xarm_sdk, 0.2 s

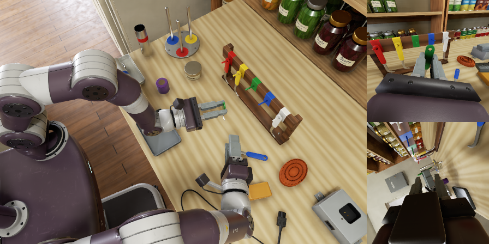R 562 -38 154, 41 88 -22, -26 -12 -96, 35. L 589 83 148, 99 -17 -4, -17 -96 -22, 18. Camera 398 -247 831, 8 44 -89, 92 -38 -10
right.set_servo_cartesian([562.5, -37.7, 153.7, -103.1, 10.4, -27.4])
right.set_gripper_position(318)
left.set_servo_cartesian([589.4, 82.7, 147.6, -99.1, -76.9, -90.9])
left.set_gripper_position(166)

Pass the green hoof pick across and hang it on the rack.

right.set_servo_cartesian([562.2, -37.5, 153.8, -103.1, 10.4, -27.4])
left.set_servo_cartesian([602.6, 87.5, 147.9, -148.3, -80.1, -30.4])
left.set_gripper_position(0)
